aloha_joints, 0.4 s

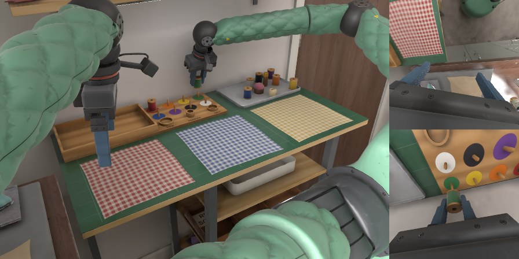R joints 108 25 -102 92 -93 77 -112, 881 -3 82, 35 0 -94, 2 100 0, 31. L joints 36 121 -6 135 126 -95 105, 378 470 253, 3 7 -100, -94 34 0, 110. Torso joints 514. Base. Camera -142 564 574, 75 -40 -52, -49 -87 -4
[0.631, 2.104, -0.109, 2.355, 2.199, -1.659, 1.827, 1.00, 1.885, 0.439, -1.783, 1.603, -1.621, 1.342, -1.950, 0.28, 0.514, 0.000, 0.000, 0.000]

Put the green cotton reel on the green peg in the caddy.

[0.630, 2.104, -0.108, 2.355, 2.199, -1.658, 1.827, 1.00, 1.880, 0.441, -1.785, 1.609, -1.627, 1.338, -1.945, 0.24, 0.514, 0.000, 0.000, -0.001]
